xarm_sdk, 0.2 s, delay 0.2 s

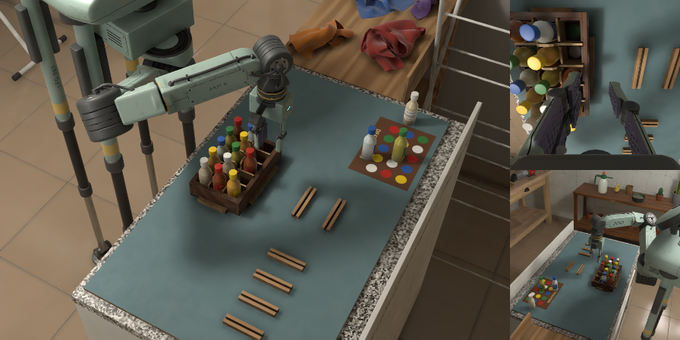R 555 20 164, -1 -1 -100, 97 25 -1, 36. Base. Camera 1285 -794 1273, -46 48 -74, 73 69 0
arm.set_servo_cartesian([554.6, 19.8, 163.9, -179.6, 0.2, 104.4])
arm.set_gripper_position(254)
base.move(0.0, 0.0, 0.0)

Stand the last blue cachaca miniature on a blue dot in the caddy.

arm.set_servo_cartesian([597.6, 109.1, 163.5, -180.0, 0.0, 104.4])
base.move(0.0, 0.1, 0.0)
